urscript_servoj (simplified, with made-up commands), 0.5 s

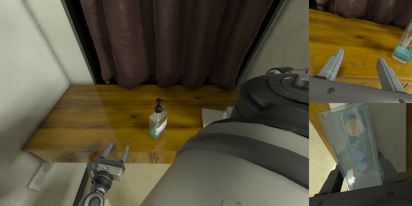R joints 81 136 -114 99 -88 60 110, 31 -613 886, 0 0 -100, 53 -85 0, 58. L joints 35 14 -95 79 97 25 126, 383 -150 812, 52 -84 -17, -85 -53 0, 62. Torso joints 465. Base. Head -48 45. Camera 94 -60 1340, 47 -52 -71, -74 -67 0
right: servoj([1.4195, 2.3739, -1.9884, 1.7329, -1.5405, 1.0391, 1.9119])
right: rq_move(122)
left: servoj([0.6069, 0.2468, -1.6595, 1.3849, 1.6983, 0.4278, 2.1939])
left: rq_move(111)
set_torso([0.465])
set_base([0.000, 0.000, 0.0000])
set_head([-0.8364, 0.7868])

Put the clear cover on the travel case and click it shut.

right: servoj([1.4299, 2.3668, -2.0208, 1.7219, -1.5469, 1.0149, 1.9098])
right: rq_move(145)
set_base([0.000, 0.000, 0.0001])
